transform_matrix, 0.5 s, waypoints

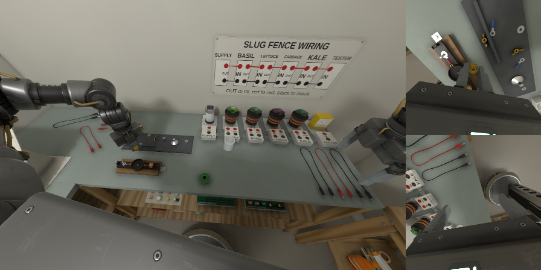R 428 -354 271, 0 0 -100, -100 -7 0, 110. L 422 428 89, 1 0 -100, 85 -53 0, 20. Base. Camera 126 19 615, 64 16 -75, 24 -97 0
right matrix: 0.069 -0.998 -0.001 0.428 -0.998 -0.069 0.005 -0.354 -0.005 0.001 -1.000 0.271; gripper: 0.110
left matrix: 0.528 0.849 0.006 0.422 0.849 -0.528 0.002 0.428 0.005 0.004 -1.000 0.089; gripper: 0.020
base: 0.000 0.000 0.000

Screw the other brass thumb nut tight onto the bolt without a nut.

right matrix: 0.069 -0.998 0.000 0.428 -0.998 -0.069 0.004 -0.355 -0.004 0.000 -1.000 0.271
left matrix: -0.123 0.992 0.001 0.357 0.992 0.123 -0.001 0.458 -0.001 0.000 -1.000 0.085; gripper: 0.000
